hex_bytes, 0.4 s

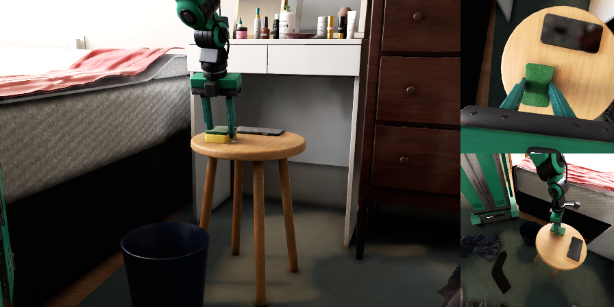R -25 245 1237, 8 97 24, 94 0 -33, 53. Camera 711, 0 24 97, 100 0 0

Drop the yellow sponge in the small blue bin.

9628018188008008009AA
